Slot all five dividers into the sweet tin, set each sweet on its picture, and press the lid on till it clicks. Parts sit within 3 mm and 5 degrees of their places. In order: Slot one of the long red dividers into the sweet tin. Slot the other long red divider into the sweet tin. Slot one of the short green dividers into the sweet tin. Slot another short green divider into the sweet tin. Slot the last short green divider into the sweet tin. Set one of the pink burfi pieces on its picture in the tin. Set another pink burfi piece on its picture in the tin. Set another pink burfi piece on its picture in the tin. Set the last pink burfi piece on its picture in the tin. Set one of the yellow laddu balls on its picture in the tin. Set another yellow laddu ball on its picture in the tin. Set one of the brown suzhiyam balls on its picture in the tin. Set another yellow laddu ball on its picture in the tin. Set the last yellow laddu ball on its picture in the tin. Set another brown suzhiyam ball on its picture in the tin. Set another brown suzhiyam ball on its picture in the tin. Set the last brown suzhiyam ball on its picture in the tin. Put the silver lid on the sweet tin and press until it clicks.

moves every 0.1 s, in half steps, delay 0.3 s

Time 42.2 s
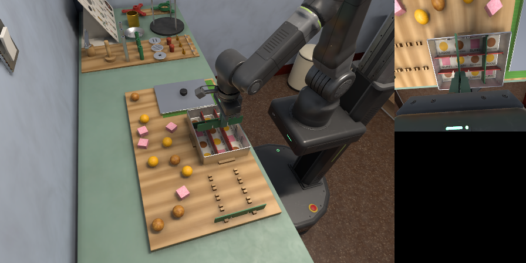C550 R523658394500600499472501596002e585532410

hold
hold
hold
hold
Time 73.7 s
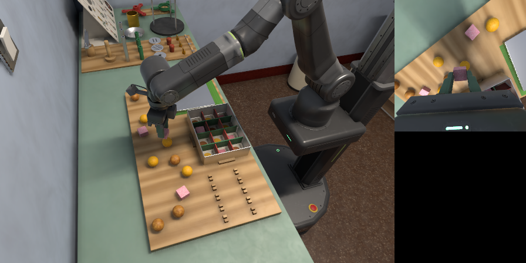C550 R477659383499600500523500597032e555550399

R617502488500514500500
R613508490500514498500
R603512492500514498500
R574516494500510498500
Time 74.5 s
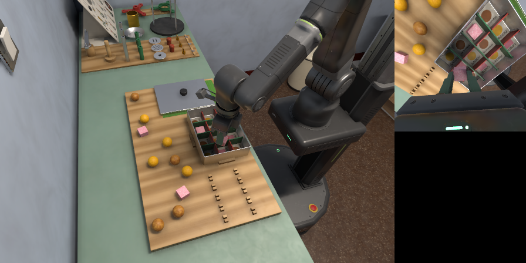C550 R524660378500600500544500590032e583535402

hold
R502500500
hold
hold
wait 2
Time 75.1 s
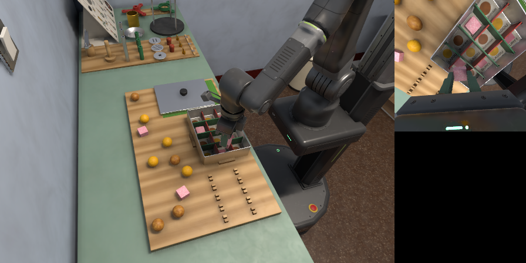C550 R526662378500600500545500589032e584535401

hold
R502508502
R502520502498502498500
R500528502
R500532502
R502534502
R502534500500500502500
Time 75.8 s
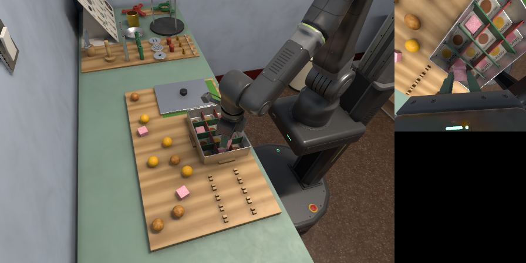C550 R526664378500600500545500589032e582535400

R502530502
R502522502
R500512502
hold
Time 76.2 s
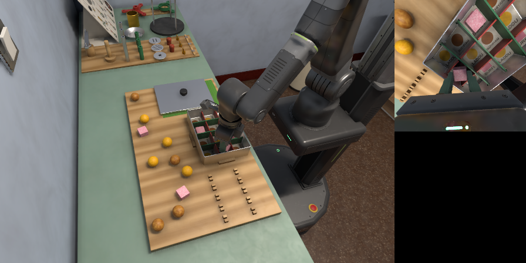C550 R526672378500600500546500589032e577538397

hold
R502498500500500500503
hold
hold
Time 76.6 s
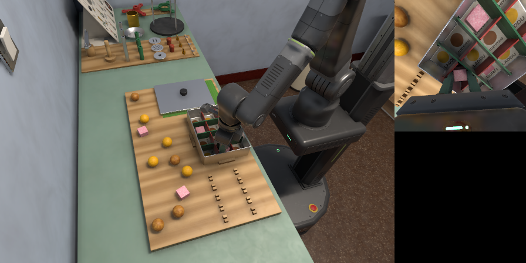C550 R526675378500600500545500589032e575540395

hold
hold
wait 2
R500496502
R500492502500500500485
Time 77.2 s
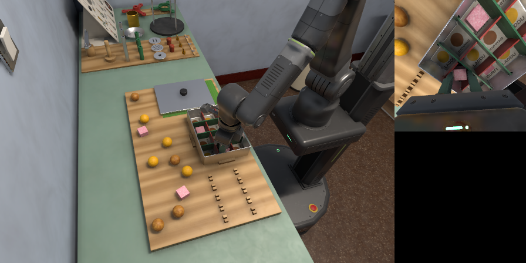C550 R526675378500600500546500589035e575540395

hold
R502496500
hold
R502500502
R502506502
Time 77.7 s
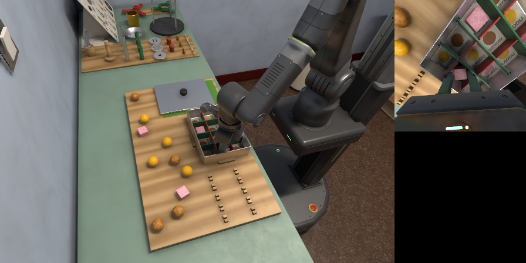C550 R526674378500600500546500589026e576539396

R502510502500498500500
R500506500500486500500
R500504500500470500500
R502504502500452500500
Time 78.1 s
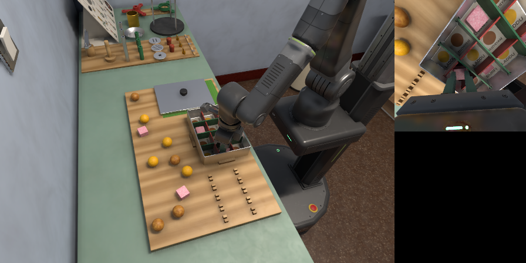C550 R526675378500600500545500589020e575540395

R502504502500438500500
R502504502500432500500
R500504500500432500500
R502504502500444500500
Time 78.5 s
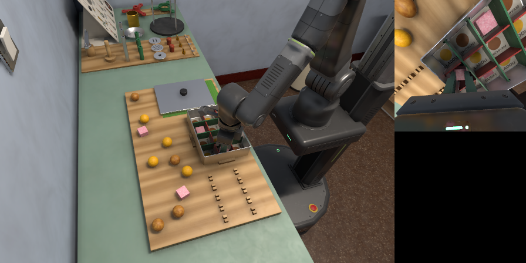C550 R526675378500600500526500597020e575540395

R502504502500460500500
R502504502500478500500
hold
hold
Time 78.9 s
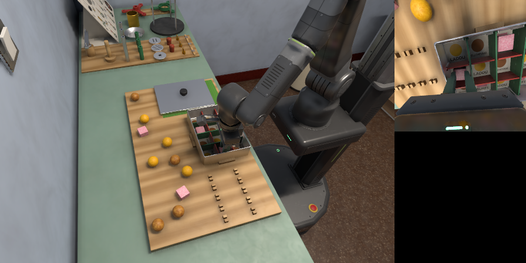C550 R526675378500600500479500598020e575540395

hold
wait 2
R500490502
R500474502
R502452500
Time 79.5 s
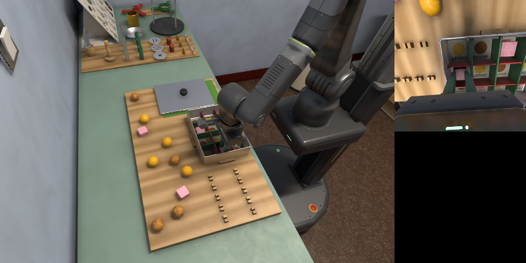C550 R526675378500600500470500595020e575540395

R500440498500498500500
R487446483500496500500
R468460464500492500521
R449476443500486500500
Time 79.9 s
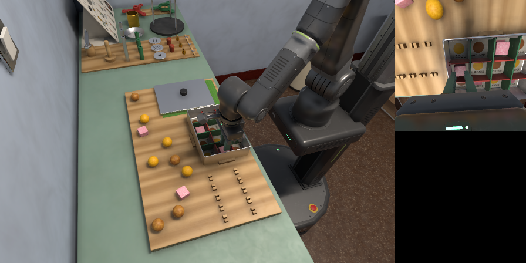C550 R526668378500600500470500595020e579537398

R438486429500482500500
R432494420500482500500
R430498420500482500500
R430502422498482500500
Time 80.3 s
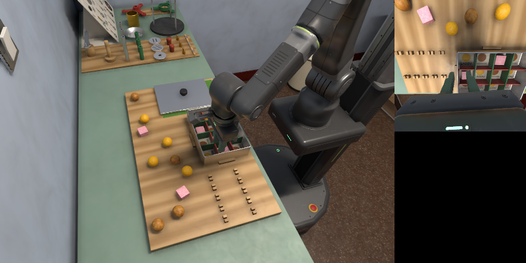C550 R518660369500600500462500593038e580537398

R432506422498482500500
R436514426498482502500
R445522435500484502500
R464526460500490500500
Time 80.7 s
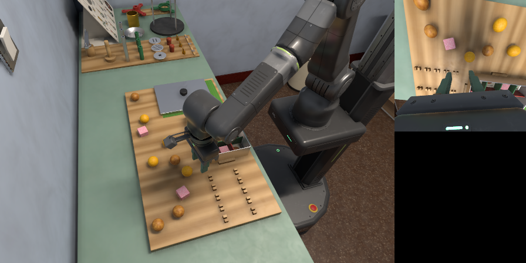C550 R502660351501600500450500587041e570546387

R483524481
R494512496498498502500
hold
hold
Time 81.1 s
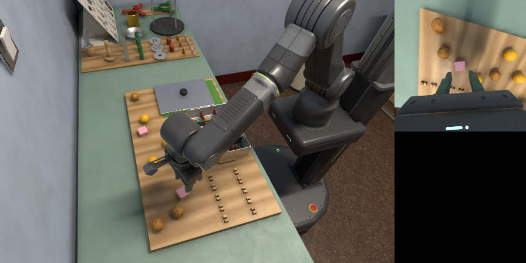C550 R492665339501600501442500581041e561556378

R502500502
hold
hold
hold
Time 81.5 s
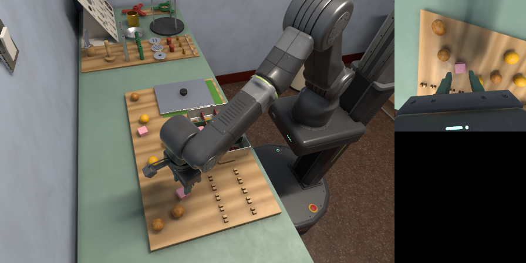C550 R491666339500600500441500581041e560558377

R502498504
hold
hold
hold
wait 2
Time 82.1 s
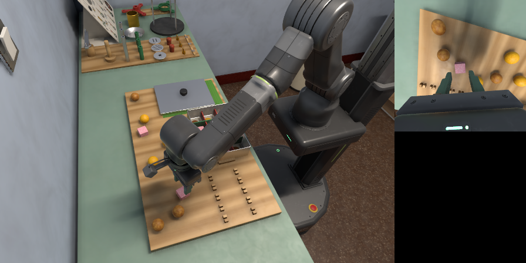C550 R492667339500600500441500581041e560557377

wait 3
R502508502
R502520502500502500500
R502532500
R500538500
R502534502
R502524502
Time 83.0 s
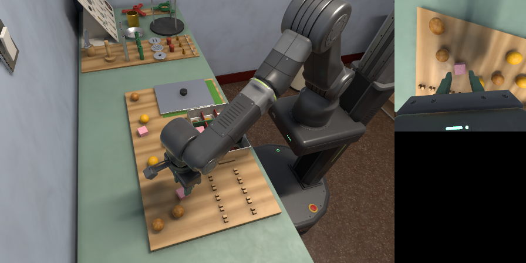C550 R492670339500600500442500582041e559558376

R502510502
hold
hold
R502500502500500500497
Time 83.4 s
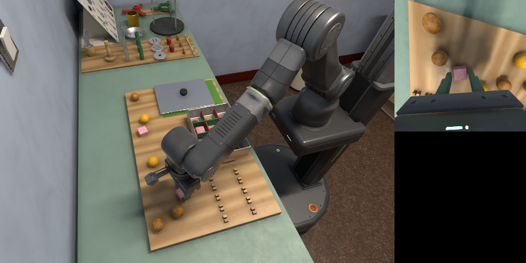C550 R492677339500600500442500582041e557562374

R500500502500500500496
hold
hold
R502498502500500500497
hold
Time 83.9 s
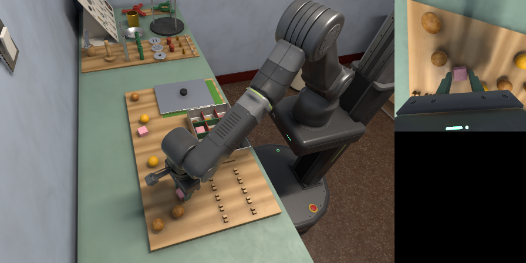C550 R491677339500600500442500582037e557562374

R502498502500500500497
hold
hold
hold
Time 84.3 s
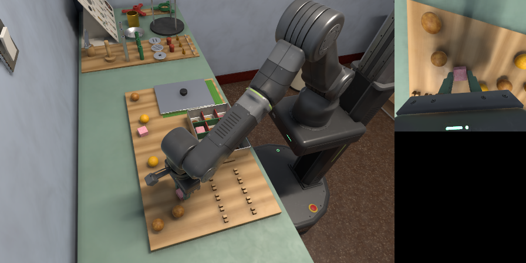C550 R492677339500600500442500582032e557562374

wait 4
R502482502
R504462506
R517436521500494500500
R532422542500490500500
R551430565498484500500
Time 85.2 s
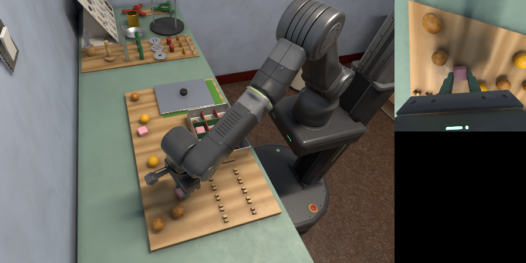C550 R492675339500600500442500582032e557561374

R562452581500480500500
R569470590500478500500
R571482592500478500500
R573492592500478500500
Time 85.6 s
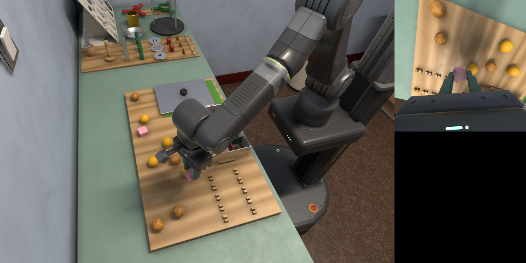C550 R500661350500600500435501576032e565550383

R573498592502478500500
R573500592502478500500
R573502592500478500500
R569508590500478500500
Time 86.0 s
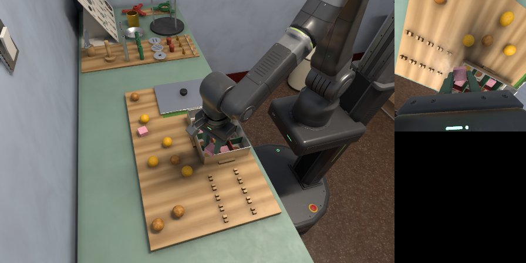C550 R515657369500600499423500564032e577538396

R564512582500480498500
R547516559502486498500
R526518533502492500500
R511512515
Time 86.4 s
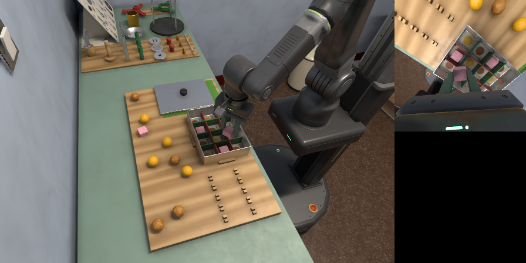C550 R531659389500600499413500550032e588532407

hold
hold
hold
hold
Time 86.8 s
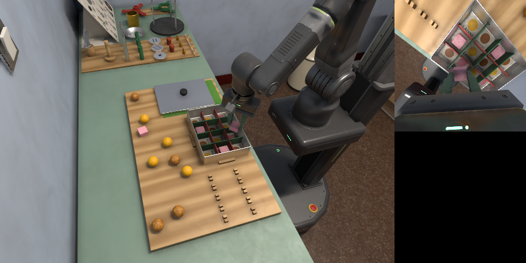C550 R536662395500600500411500545032e591530411

hold
R500500498
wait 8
R500510502
R500522502
R500530500
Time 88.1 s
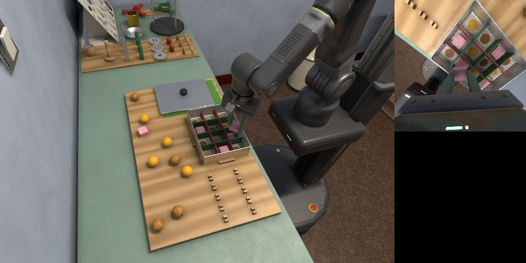C550 R536662395500600500411500545032e591531410

R500532500
R500534500
R502534502
R502530502
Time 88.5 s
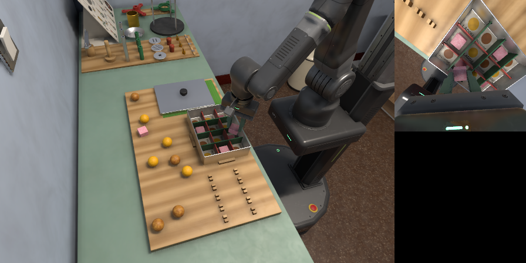C550 R535666395500600500411500545032e587532408

R502524500
R502514500
hold
hold
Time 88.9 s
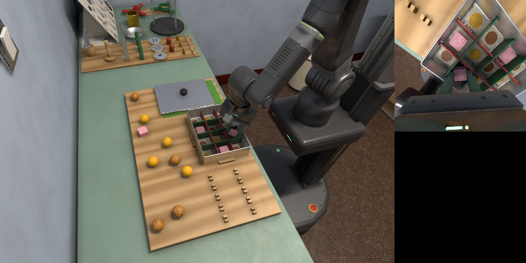C550 R535673395500600500411500545032e581535404

R500500502500500500503
hold
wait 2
R502500500
hold
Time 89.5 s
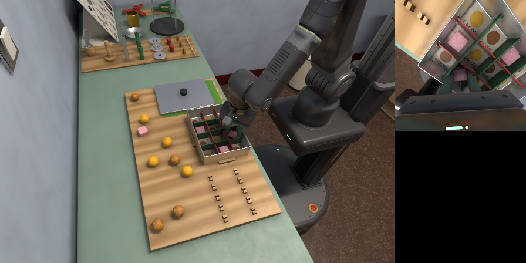C550 R535675395500600500411500545032e579536403

hold
hold
R500496500
R500492500500500500485
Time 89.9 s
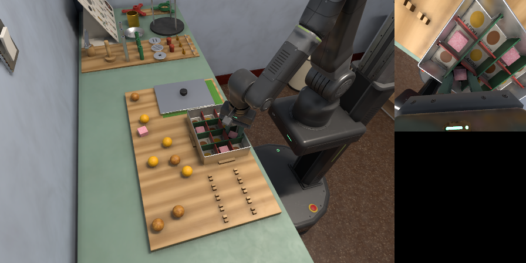C550 R535675395500600500411500545035e579536403

hold
hold
hold
hold
hold
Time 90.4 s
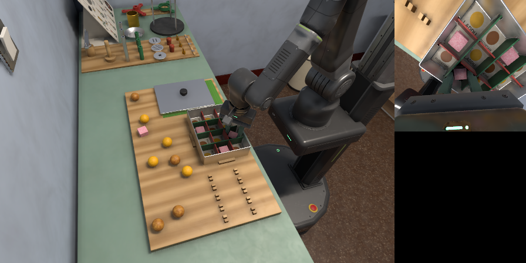C550 R535674395500600500411500545035e580535404

hold
R502504502
R500510502
R500508502500486500500
R500506500500470500500
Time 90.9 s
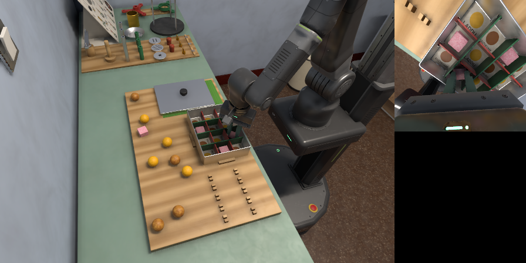C550 R535674395500600500411500545020e580535404

R500506500500452500500
R502506500500438500500
R502506502500432500500
R502506502500434500500
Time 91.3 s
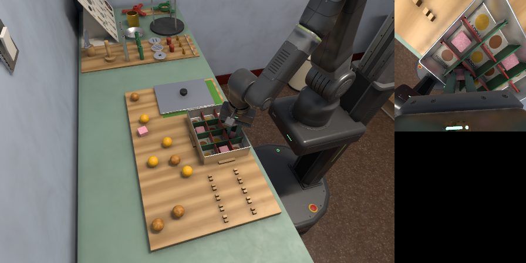C550 R535675395500600500405500532020e579536403

R500506500500446500500
R500506500500460500500
R500506500500478500500
hold
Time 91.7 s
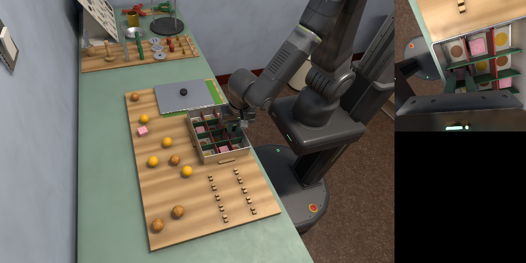C550 R535675395500600500401500484020e579536403

R502506502500498500500
hold
R502502502
R502490502
R502472502
